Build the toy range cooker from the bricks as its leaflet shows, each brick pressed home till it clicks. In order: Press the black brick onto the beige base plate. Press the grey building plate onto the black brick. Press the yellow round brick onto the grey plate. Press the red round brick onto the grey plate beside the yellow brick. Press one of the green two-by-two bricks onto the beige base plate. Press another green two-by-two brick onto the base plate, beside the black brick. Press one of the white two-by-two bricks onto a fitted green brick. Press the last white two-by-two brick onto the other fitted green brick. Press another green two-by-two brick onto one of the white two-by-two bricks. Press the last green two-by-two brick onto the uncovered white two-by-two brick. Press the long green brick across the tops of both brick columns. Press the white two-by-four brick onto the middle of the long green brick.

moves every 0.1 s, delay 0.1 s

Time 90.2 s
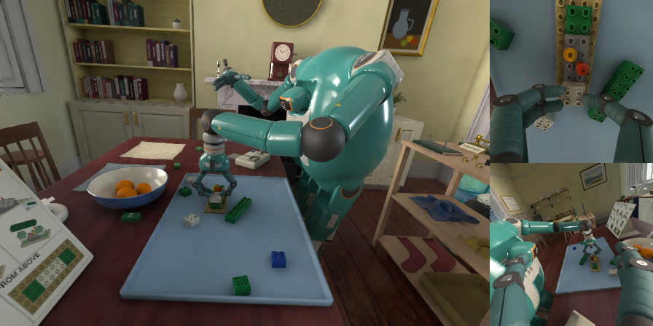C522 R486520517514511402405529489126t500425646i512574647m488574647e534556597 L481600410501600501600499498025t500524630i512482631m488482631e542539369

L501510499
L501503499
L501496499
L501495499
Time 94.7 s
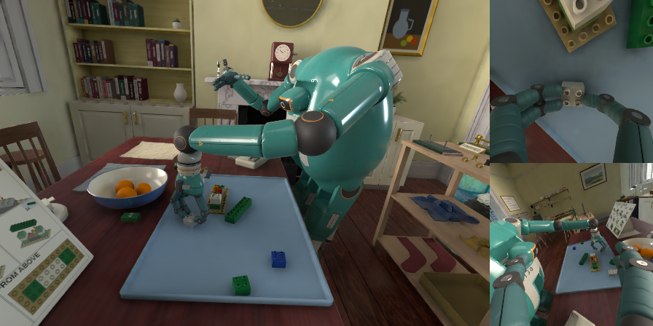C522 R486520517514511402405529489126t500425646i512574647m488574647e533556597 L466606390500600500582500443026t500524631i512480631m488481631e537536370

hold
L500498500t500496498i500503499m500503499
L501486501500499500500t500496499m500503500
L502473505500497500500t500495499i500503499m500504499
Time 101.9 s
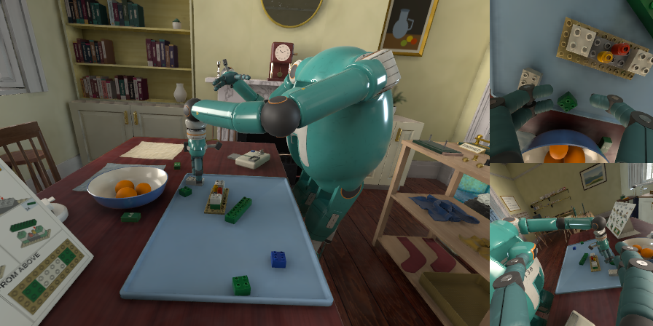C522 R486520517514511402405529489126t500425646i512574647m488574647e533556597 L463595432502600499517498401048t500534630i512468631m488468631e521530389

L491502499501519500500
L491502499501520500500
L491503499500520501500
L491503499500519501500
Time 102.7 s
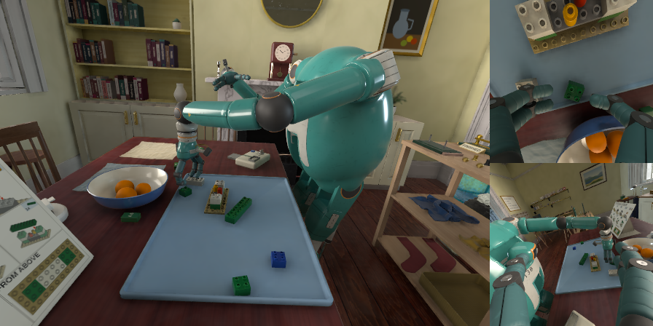C522 R486520517514511402405529489126t500425646i512574647m488574647e533556597 L455598431501600499460500408048t500534630i512468631m488468631e518529394

L493506499501516501500
L495508499500512500500
L497507500
L499504500500502500500
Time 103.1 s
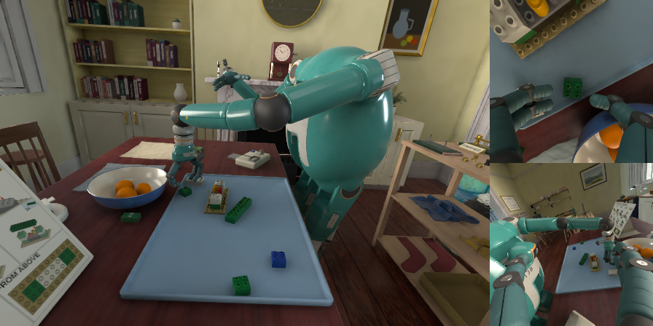C522 R486520517514511402405529489126t500425646i512574647m488574647e533556597 L453601431501600500442500419048t500534630i512468631m488468631e517530397

L501502500
L501502500
hold
hold
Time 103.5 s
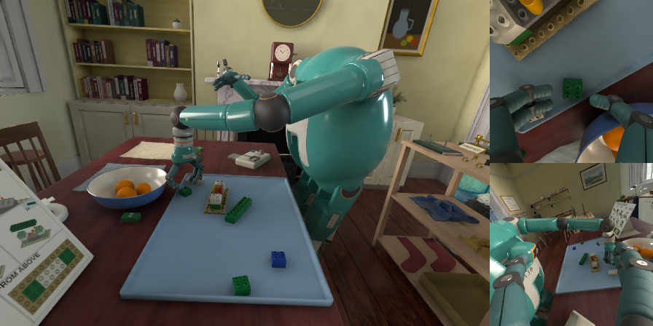C522 R486520517514511402405529489126t500425646i512574647m488574647e533556597 L453602431500600500441500419048t500534630i512468631m488468631e518530397

hold
L501506499t500495500i500505500m500505500
L501512499500499501500
L501513500
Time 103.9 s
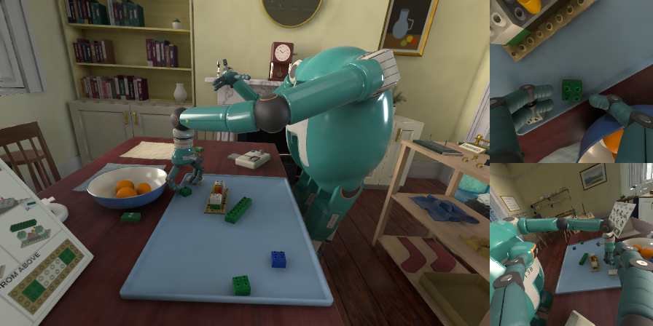C522 R486520517514511402405529489126t500425646i512574647m488574647e533556597 L453604430500600500442500419043t500531630i512471631m488471631e518531397

L501509500t500494500i500505500m500505500
L500506500i500506500m500505500
Lt500495500m500505500
Li500505500m500505500
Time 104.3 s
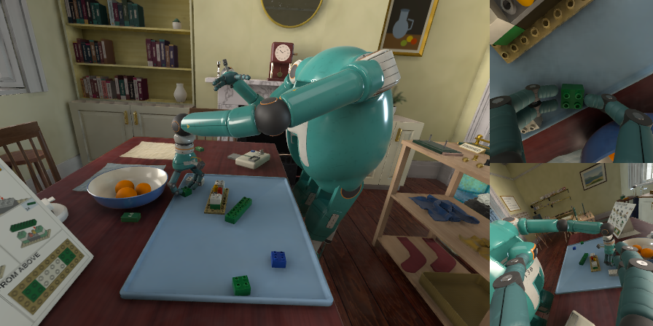C522 R486520517514511402405529489126t500425646i512574647m488574647e533556597 L453607431500600500442500419032t500525630i512476631m488476631e518533398

L500500500i500506500m500505500
Lt500498500m500505500
Lt500502499i500501499m500501499
Lt500497497i500503498m500503498
Li500502498m500502498
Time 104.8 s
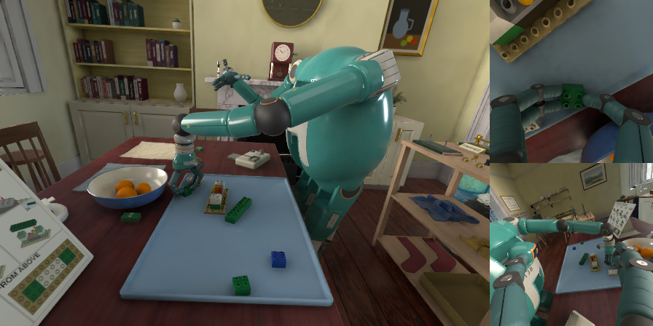C522 R486520517514511402405529489126t500425646i512574647m488574647e533556597 L453607431500600500442500419028t500525630i512480631m488480631e518533398

Lt500496498i500503499m500503499
L500498500t500497500e499495499
L503489500500503500500
L505479500500506500500t500496499i500503499
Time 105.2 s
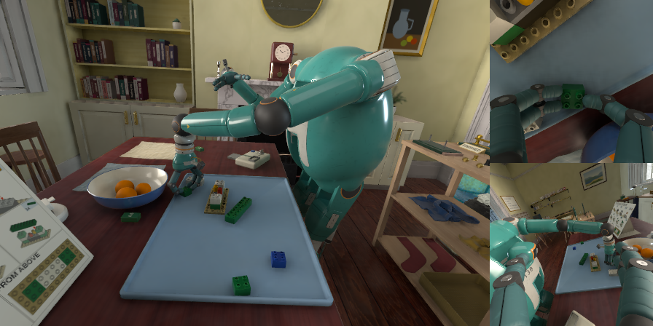C522 R486520517514511402405529489126t500425646i512574647m488574647e533556597 L453606431499600500442500419026t500524629i512481630m488481630e518531396

L510479501500511500500t500495498i500504499m500503499
L514482502500516500500
L517486502500519499500
L519488502500519499500t500493497i500505498m500505499
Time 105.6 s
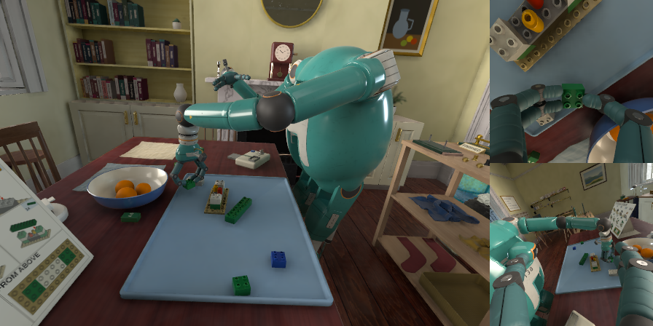C522 R486520517514511402405529489126t500425646i512574647m488574647e533556597 L457599431499600500430499429025t500524630i512481630m488481630e519528391

L520491502500519500500
L521493502500519500500
L521493502500518500500t500491496i500507498m500506498
L521493502500518500500
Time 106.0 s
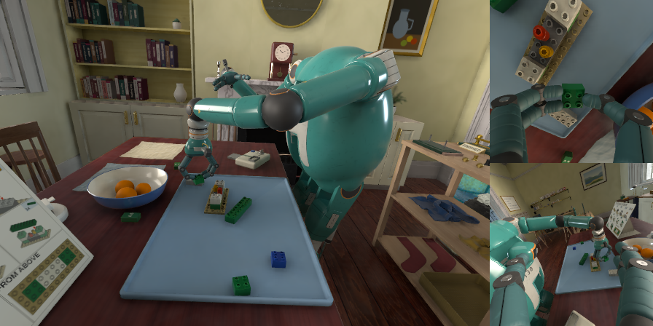C522 R486520517514511402405529489126t500425646i512574647m488574647e533556597 L467594432499600500411499455025t500524630i512481630m488481630e523526383

L521493502500519500500
L521494502500519499500t500489495i500508497m500507497
L521494502500518499500
L521496502500518500500
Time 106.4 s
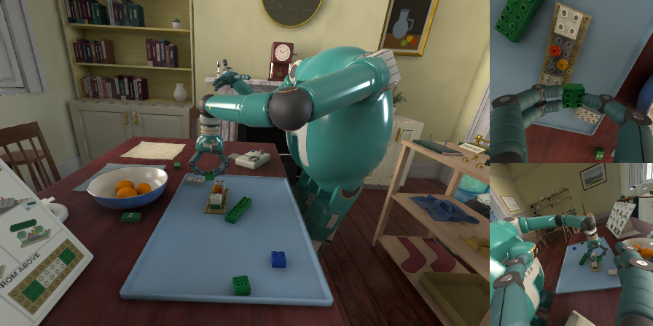C522 R486520517514511402405529489126t500425646i512574647m488574647e533556597 L476591433499600500402499481025t500523630i512481631m488481630e526524377

L517500502500515500500t500488494i500509496m500509497
L513504501500510500500
L507505501500505500500t500487492i500510495m500509496
L502504500
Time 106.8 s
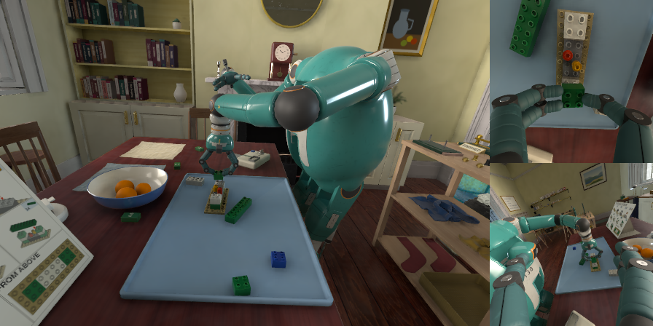C522 R486520517514511402405529489126t500425646i512574647m488574647e533556597 L482591434498600500400498500025t500523631i512481631m488481631e528524375

L500503500
Lt500485491i500511495m500511495
L500501500
hold
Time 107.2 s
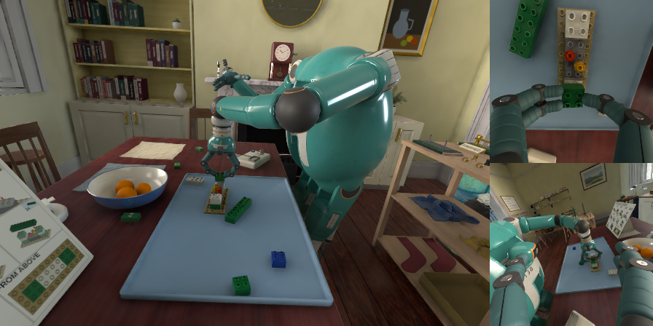C522 R486520517514511402405529489126t500425646i512574647m488574647e533556597 L483592433498600500400498501025t500523631i512481631m488481631e528525375

Lt500484490i500512494
hold
Lt500483490i500513494m500513494
L500501500500500503500
L500502500500500506500t500482489i500514494
L500501499501501507500
L500500499501501506500t500481488i500515493m500514493
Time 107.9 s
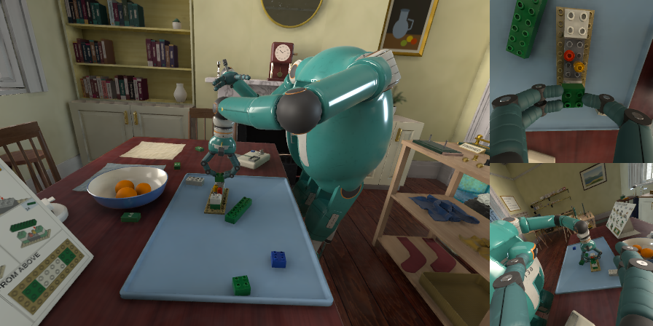C522 R486520517514511402405529489126t500425646i512574647m488574647e533556597 L482593433493600500400493501025t500523631i512481631m488481631e530525373

L500501500501500504500
hold
L500501500
hold
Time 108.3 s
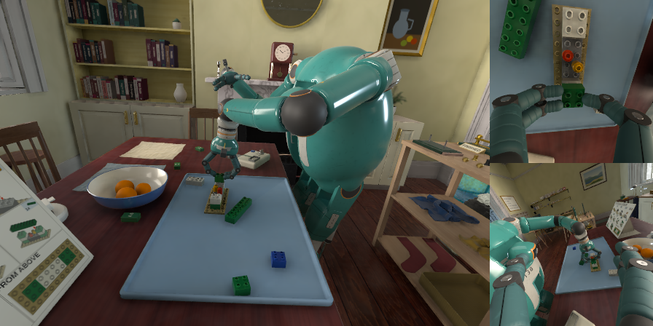C522 R486520517514511402405529489126t500425646i512574647m488574647e533556597 L482593433488599501401488501024t500523631i512482631m488482631e531526372

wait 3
L500501500t500480487
L500502499499500501500
L500503499
L500502500500500500500
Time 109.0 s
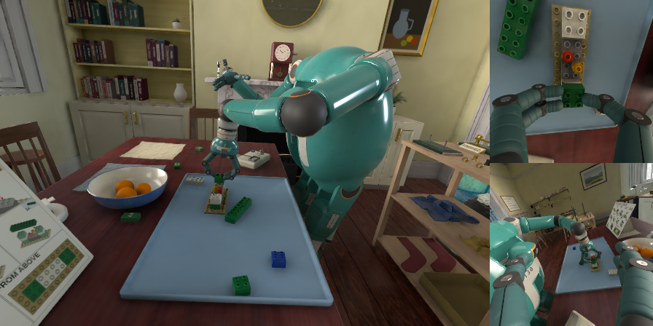C522 R486520517514511402405529489126t500425646i512574647m488574647e533556597 L482594433487599501401487501024t500523631i512482631m488482631e531526372

L500502500
L500503500
L501506500
L501509500
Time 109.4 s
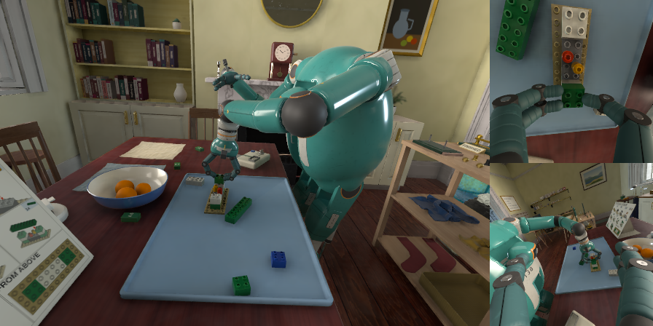C522 R486520517514511402405529489126t500425646i512574647m488574647e533556597 L482595433487599501401487501024t500523631i512481631m488481631e532526372

L501512500
L501514500
L501513500t500481488i500516492m500515492
L501511500
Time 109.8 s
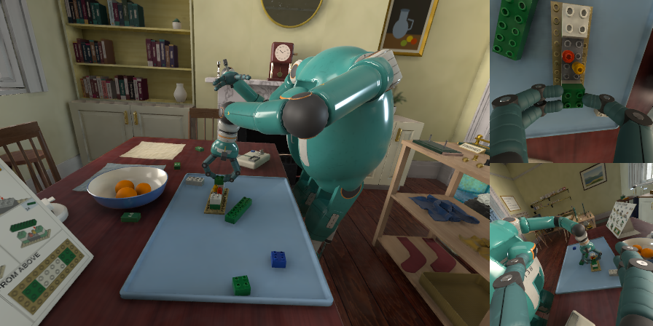C522 R486520517514511402405529489126t500425646i512574647m488574647e534556597 L482596433486599501401486501025t500524629i512481630m488481630e532527372

L501503499
L501496499
L501495500
hold
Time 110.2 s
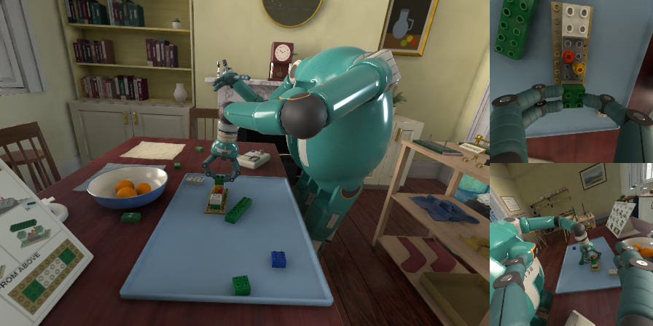C522 R486520517514511402405529489126t500425646i512574647m488574647e533556597 L482595433488599501401488501025t500524630i512482630m488482630e531527372

L500498500
hold
hold
hold
L500502500t500484492i500511495m500511496
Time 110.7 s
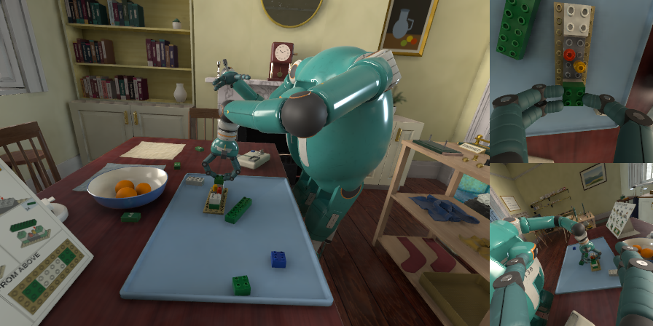C522 R486520517514511402405529489126t500425646i512574647m488574647e533556597 L482595433488599501401488501024t500524630i512482630m488482630e531526372

L500504500t500494498i500504499m500504499
Lt500501500i500499500m500499500
Lt500502499i500497500m500497500
L501500500t500503499i500495500m500495500
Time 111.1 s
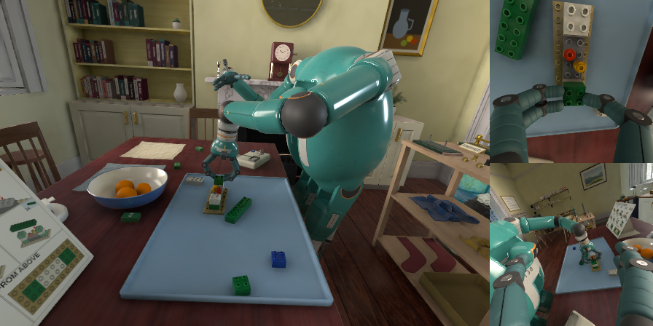C522 R486520517514511402405529489126t500425646i512574647m488574647e533556597 L482595433488599501401488501025t500525631i512483630m488483630e531527372

L500495499500499500500t500505499i500495500m500495500
L501486494500496500500t500510500i500488500m500488501
L503480486501492500500t500508500e506485488
L505484476501487500500t500505500
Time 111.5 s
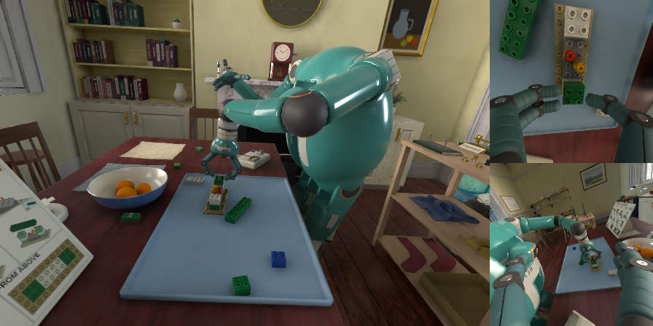C522 R486520517514511402405529489126t500425646i512574647m488574647e533556597 L483591431488599500401488497040t500531630i512474630m488474630e533523369

L507493468501483500500t500501500i500496500
L508500465501481500500t500499500m500498500
L508503464501481500500t500499499
L507504464502481500500
